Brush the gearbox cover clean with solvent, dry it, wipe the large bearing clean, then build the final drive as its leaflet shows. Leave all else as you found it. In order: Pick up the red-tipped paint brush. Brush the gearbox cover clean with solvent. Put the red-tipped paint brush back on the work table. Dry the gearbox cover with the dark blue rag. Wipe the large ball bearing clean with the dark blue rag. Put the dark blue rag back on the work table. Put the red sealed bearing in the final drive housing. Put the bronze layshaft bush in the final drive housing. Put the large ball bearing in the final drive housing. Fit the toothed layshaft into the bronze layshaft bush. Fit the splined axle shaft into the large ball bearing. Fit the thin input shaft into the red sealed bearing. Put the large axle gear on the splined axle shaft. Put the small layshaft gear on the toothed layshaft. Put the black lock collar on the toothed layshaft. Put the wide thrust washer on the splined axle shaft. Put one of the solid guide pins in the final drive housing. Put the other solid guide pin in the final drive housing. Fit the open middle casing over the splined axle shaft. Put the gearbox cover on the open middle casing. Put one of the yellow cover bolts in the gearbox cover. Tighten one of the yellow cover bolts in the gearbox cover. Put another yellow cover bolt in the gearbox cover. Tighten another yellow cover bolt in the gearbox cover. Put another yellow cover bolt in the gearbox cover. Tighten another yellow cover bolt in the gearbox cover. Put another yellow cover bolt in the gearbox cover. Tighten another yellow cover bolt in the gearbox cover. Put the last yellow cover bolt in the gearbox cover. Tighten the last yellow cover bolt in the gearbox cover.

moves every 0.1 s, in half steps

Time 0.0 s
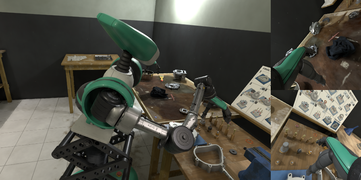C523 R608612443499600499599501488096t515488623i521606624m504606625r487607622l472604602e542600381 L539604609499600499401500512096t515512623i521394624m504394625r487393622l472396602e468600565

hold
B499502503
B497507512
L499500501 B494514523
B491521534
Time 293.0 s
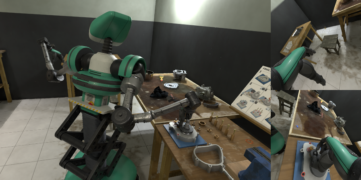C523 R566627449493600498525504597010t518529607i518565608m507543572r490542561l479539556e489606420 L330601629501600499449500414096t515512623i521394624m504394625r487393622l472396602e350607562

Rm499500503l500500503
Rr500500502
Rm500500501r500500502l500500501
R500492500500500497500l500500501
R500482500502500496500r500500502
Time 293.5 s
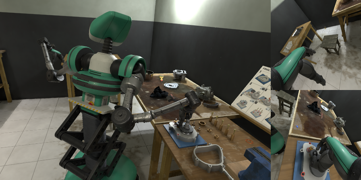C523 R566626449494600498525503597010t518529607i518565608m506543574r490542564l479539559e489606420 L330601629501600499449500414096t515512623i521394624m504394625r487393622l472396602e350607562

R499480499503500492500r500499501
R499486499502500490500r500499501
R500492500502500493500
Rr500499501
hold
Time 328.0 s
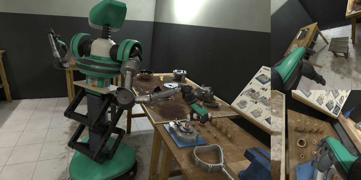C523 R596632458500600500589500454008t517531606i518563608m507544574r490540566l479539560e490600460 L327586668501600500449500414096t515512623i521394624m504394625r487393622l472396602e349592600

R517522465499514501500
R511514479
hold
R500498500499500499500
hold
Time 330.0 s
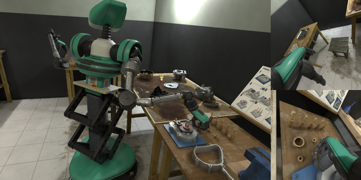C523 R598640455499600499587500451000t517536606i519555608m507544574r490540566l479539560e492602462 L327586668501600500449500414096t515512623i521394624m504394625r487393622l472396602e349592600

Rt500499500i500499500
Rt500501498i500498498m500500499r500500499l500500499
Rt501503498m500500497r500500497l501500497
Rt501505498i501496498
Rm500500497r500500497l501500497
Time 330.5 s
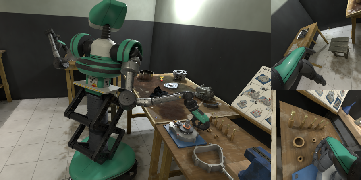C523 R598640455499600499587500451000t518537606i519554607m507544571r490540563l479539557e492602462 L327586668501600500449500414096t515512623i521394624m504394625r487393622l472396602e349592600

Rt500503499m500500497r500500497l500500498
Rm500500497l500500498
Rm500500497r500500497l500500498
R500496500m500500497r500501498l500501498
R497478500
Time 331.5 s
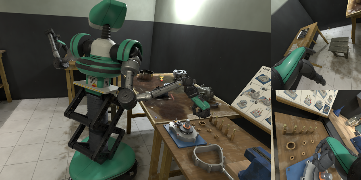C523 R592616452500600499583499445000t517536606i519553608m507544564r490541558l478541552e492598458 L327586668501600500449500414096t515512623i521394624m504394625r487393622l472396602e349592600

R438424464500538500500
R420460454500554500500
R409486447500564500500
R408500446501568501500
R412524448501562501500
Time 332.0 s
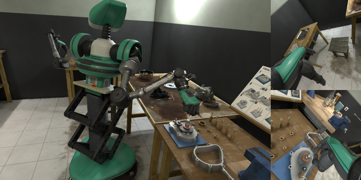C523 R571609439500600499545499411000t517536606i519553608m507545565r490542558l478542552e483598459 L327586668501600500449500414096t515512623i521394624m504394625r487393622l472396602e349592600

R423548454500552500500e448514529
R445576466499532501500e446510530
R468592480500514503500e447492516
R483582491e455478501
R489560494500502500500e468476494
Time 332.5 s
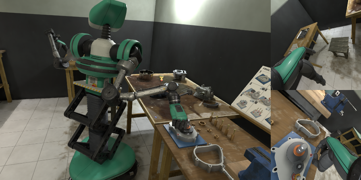C523 R560628433500600499527499404000t517536606i519553608m507545565r490542558l478542552e470597464 L327586668501600500449500414096t515512623i521394624m504394625r487393622l472396602e349592600

R494530497e485486495
hold
R500500500
hold
hold
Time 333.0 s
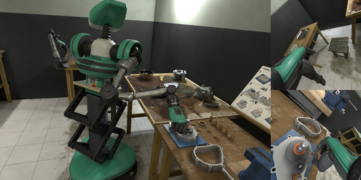C523 R560630433500600499527499404000t517536606i519553608m507545565r490542558l478542552e468596464 L327586668501600500449500414096t515512623i521394624m504394625r487393622l472396602e349592600

R500502500494500500500e497494497
R503504500490500498500e493486493
R503504500492500497500e492484491
Re493484490
R500504500e498484489
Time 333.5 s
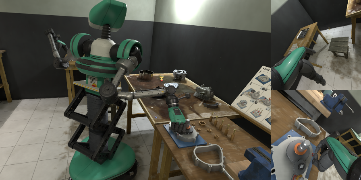C523 R560631432501600494527493404000t517536606i519553608m507545565r490542558l478542552e467593462 L327586668501600500449500414096t515512623i521394624m504394625r487393622l472396602e349592600

R500504500e501484489
R500504500e499482487
Re501484489
R500500500
hold
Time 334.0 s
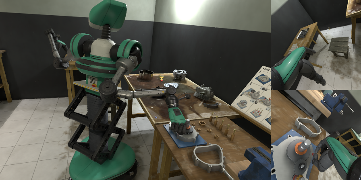C523 R560632432501600494527494404000t517536606i519553608m507545565r490542558l478542552e467589460 L327586668501600500449500414096t515512623i521394624m504394625r487393622l472396602e349592600

hold
R500510500e497494497
R500518500501500499500e496490496
Re499492496
R500504500
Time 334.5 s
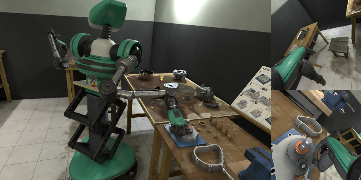C523 R560634432502600494527494404000t517536606i519553608m507545565r490542558l478542552e466588459 L327586668501600500449500414096t515512623i521394624m504394625r487393622l472396602e349592600

hold
hold
Ri500497498r500501500
Rt500501500i500499500r500501500
Rt500499500i500501500r500499500
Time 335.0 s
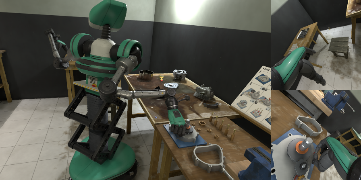C523 R560634432502600494527494404000t517536606i519554608m507545565r490542558l478542552e466588459 L327586668501600500449500414096t515512623i521394624m504394625r487393622l472396602e349592600

Rt500498500i500501500r500499500
Rt500498500i500502500
Rt500497500i500502500
Rt500497500i499503500
Rt500499500i499505499m500499504r500500502l500499501
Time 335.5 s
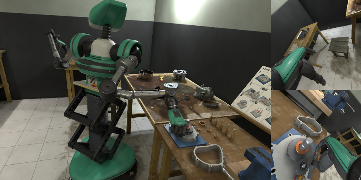C523 R560634432502600494527494404004t517532606i518557608m507545565r490541558l478542552e466588459 L327586668501600500449500414096t515512623i521394624m504394625r487393622l472396602e349592600

Rt500501500m500499506l501497503
Ri500503500m499500506r500499506l501498504
Rm499500502l500499502
Rm500500502r500500504l500500502
Rm500500502r500500502l500500502
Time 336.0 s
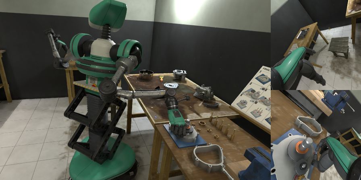C523 R560634432502600494527494404004t517534606i518561608m506544571r490540564l478539556e466588459 L327586668501600500449500414096t515512623i521394624m504394625r487393622l472396602e349592600

Rr500500502
Rm500500502l500500502
R500496500
R500480500l501500502e498476486
R500462500m500500501e501458475
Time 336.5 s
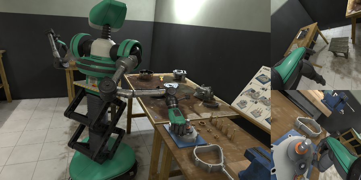C523 R560632432502600494527494404004t517534606i518561608m506544574r490540566l479539559e466586458 L327586668501600500449500414096t515512623i521394624m504394625r487393622l472396602e349592600

R500458500e501450472
R500464500e503454476
R500478500e501464483
Re502484493
hold
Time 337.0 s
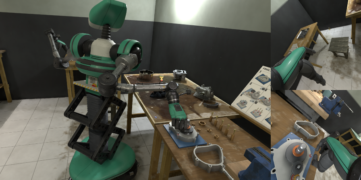C523 R560625432502600494526494404004t517534606i518561608m506544574r490540566l479539560e466576453 L327586668501600500449500414096t515512623i521394624m504394625r487393622l472396602e349592600

hold
hold
Rt500495506i499508504m500501505r500500501
Rt500474516i498525510m498512524r499499512l500499505
Rt499451513i500552505m497546540r497523541l499506528
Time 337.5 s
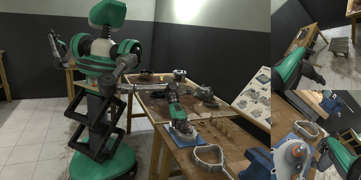C523 R560626432502600494527494404031t517518619i517578616m505549591r490539574l479538564e467576453 L327586668501600500449500414096t515512623i521394624m504394625r487393622l472396602e349592600

Rt497443497i504556495m498577528r496566545l494539544
Rt497459488i505540490m500573507r498587522l491580522
Rt498478486i503519491r500560500l492575497
Rt500492493r501524492
Rt501496496r501511494l500512489
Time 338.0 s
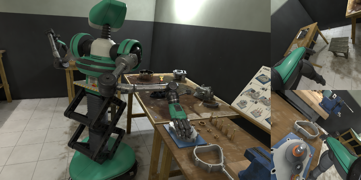C523 R560626432502600494527494404096t515465608i521630607m504630608r487623608l470621589e467576453 L327586668501600500449500414096t515512623i521394624m504394625r487393622l472396602e349592600

R503496497t501502502i500497503m500497503r500503501l502499501
R512474486t500505505i500495505m500495505r500500503e511520503
R526452469i500495505r500496504l501497503e528538504
R548452440503502500500t500505503i500494505m500495504r500495503e561554502
R569464416504504502500t500503502i500495503m500496503e592552495
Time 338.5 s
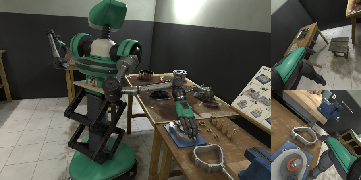C523 R567617423502600496526496403096t515471613i521623613m504624614r488623611l472618591e473583453 L327586668501600499449500414096t515512623i521394624m504394625r487393622l472396602e349592600

R581482402506506503500e607530487
R584498399504506502500t500499499i500497501m500499500e607502481
R577520409503506500500t500504502i500496503m500498501
R563538424501504501500t500501500i500501499m500499500
R542548451t500503502i500499500m500498501
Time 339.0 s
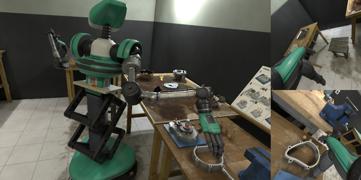C523 R586621401499600501522502402096t515474615i521619615m504621616r488622612l472618591e498585450 L327586668501600500449500414096t515512623i521394624m504394625r487393622l472396602e349592600

R522548474t500498499i500502499m500501500
R509530489t500499499
R503510497
hold
R500500500499502499500
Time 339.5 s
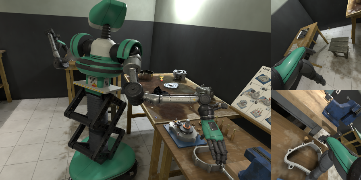C523 R588626399499600500521500402096t514473614i521621615m504621616r488622612l472618591e502586450 L327586668501600500449500414096t515512623i521394624m504394625r487393622l472396602e349592600

R500500500
hold
R500504500
R500520500
R503538500
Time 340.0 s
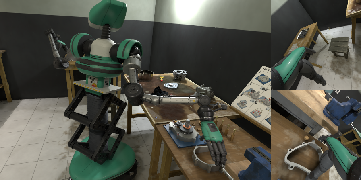C523 R588629399500600500521500402096t514473614i521621615m504621616r488622612l472618591e502587451 L327586668501600500449500414096t515512623i521394624m504394625r487393622l472396602e349592600

R503544500
R500538500
R499522501
hold
hold
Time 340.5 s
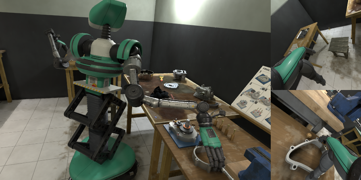C523 R588636399500600500521500402096t514473614i521621615m504621616r488622612l472618591e502589452 L327586668501600500449500414096t515512623i521394624m504394625r487393622l472396602e349592600

hold
Rt501502502i500497502m500497502r500499502l500499501
Rt501504504i500495504m500495504r500496503l500497503
Rt501504503i500495504m500495504r500496503
Rt501503502i500494504m500495504r500494504l500497503
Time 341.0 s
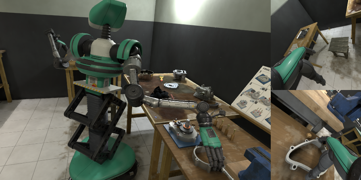C523 R588636399500600500521500402096t515477617i521616618m504617620r488618615l472615594e502589452 L327586668501600500449500414096t515512623i521394624m504394625r487393622l472396602e349592600

Rt500502500i500493504m500494503l500496503
Rt500502500i500493504m500494503r500495503l500495504
Rt500502501i501498501m500494503r500495503l500495504
R500502500t500503502m500495503r500495503l500495504
R500502500t500503502m500495502r500495503l500495503
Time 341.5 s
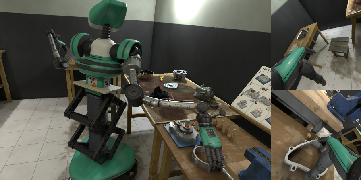C523 R588635399500600500521500402096t515480619i521613621m504609624r488610620l471608600e502589452 L327586668501600500449500414096t515512623i521394624m504394625r487393622l472396602e349592600

Rt500503501i500494502m500498500r500494502l500495504
Rt500516504i500487504m500494500r500497501l500496503
Rt501529506i500481506m500490501r500496501
Rt501534505i500480505m500488501
Rt500531505i500479506r499496501
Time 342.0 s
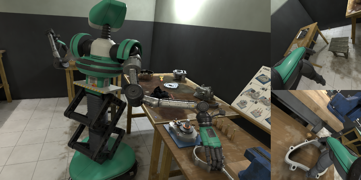C523 R588635399500600500521500402096t516484621i521611621m504609624r489609620l472602604e502589452 L327586668501600500449500414096t515512623i521394624m504394625r487393622l472396602e349592600

hold
hold
R501484499i500477505
R500462500499500501500
R498432510497494500500m501486502r498496501e488476484
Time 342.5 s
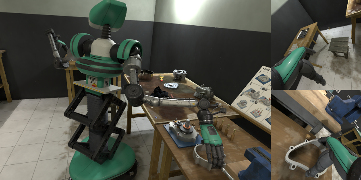C523 R588631399499600500521500402096t516484621i521611621m503610624r489608620l472602604e502588452 L328586668501600500449500414096t515512623i521394624m504394625r487393622l472396602e349592600

R492406521500488500500
R487388531500482500500
R485386538500474500500t497529503i500477506e480492496
R484416547500460500500e470504503
R482450552500446500500e454508506
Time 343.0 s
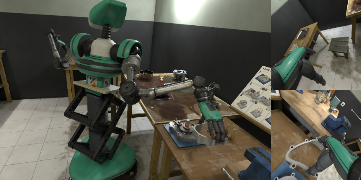C523 R585607409500600499545499411096t517485622i520613620m503611624r488609620l472602604e496585449 L327586668501600500449500414096t515512623i521394624m504394625r487393622l472396602e349592600

R480478553500436500500t495527503i501474507m502483502
R480490553501434501500
R480496553501432501500e465528521
R483496553501432499500e473532524
R483500553501432499500t495526503
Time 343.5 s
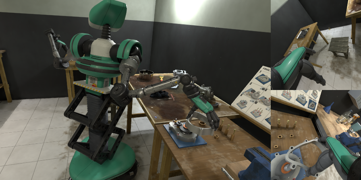C523 R580605423499600499588500452096t516485622i521613621m504611624r489609620l472602604e484589453 L327586668501600500449500414096t515512623i521394624m504394625r487393622l472396602e349592600

R483498550500432500500
R482498552501432501500
R482498552503434500500
R482506554501436499500
R483518553501442499500
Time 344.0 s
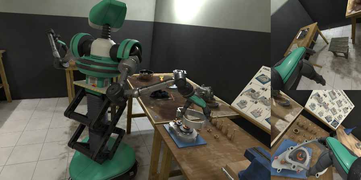C523 R576606436500600499599501510096t515485622i521612621m504611624r489609620l472602604e479590455 L327586668501600500449500414096t515512623i521394624m504394625r487393622l472396602e349592600

R485550546503460500500
R488576535501478501500
R493574525t496525503i500474506m502483502r497495502
R496552517
R497526508
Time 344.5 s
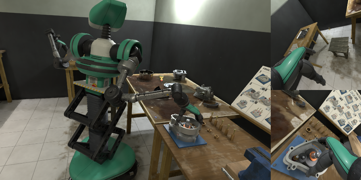C523 R574622444499600500597501524096t515484621i521612621m504611624r489609620l472602604e475596461 L328586668501600500449500414096t515512623i521394624m504394625r487393622l472396602e349592600

hold
hold
Rt497524503r497494502
R500498500
R499500501503500503500
